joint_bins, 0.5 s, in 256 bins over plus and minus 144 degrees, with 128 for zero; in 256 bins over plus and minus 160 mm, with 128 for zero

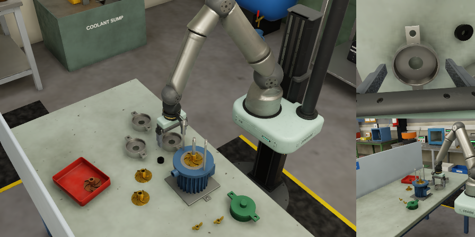R joints 37 30 20 125 -21 28 -87, 425 -139 39, 0 0 -100, 100 -6 0, 106. Torso joints 461. Base. Camera 1121 710 1117, -49 -57 -66, -76 65 1

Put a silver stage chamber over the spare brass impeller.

128 128 128 128 128 128 128 126 128 128 128 128
